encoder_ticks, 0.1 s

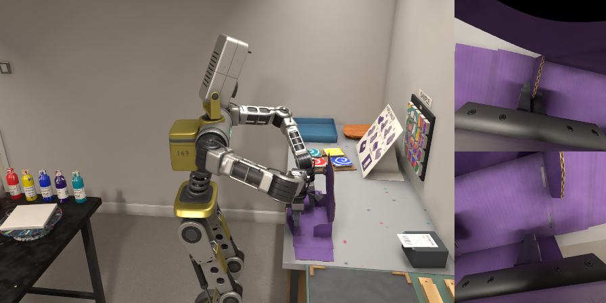R joints 81 35 -107 110 75 -72 81, 374 -115 29, 0 0 -100, -5 -100 0, 0. L joints 83 21 -111 94 68 -64 78, 459 56 17, 22 -1 -98, -6 -100 0, 3. Torso joints 443. Base. Camera 219 -1530 961, -7 91 -40, 100 7 -3
2973,2447,827,3297,2901,1231,2974,0,2989,2283,787,3113,2819,1319,2935,3,443,0,0,2048

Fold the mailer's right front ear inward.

2974,2449,830,3293,2907,1231,2965,0,2976,2277,779,3097,2810,1331,2932,5,442,0,0,2048
